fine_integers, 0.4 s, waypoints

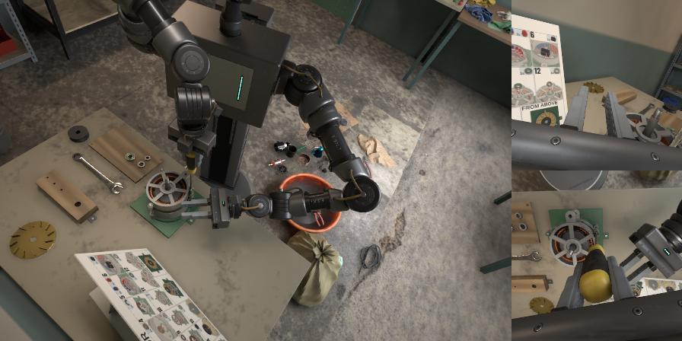R 409 32 299, 1 0 -100, 14 99 0, 29. L 511 57 196, 43 -90 1, -90 -43 0, 24. Base. Camera 858 215 973, -58 -1 -81, -27 95 18
40908,3240,29874,2194,31218,16,2897,51061,5671,19594,15202,-9658,15298,2415,0,0,0

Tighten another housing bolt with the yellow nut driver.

40943,3364,30007,248,31291,27,15,51025,5710,19634,15204,-9658,15300,2415,4,1,0
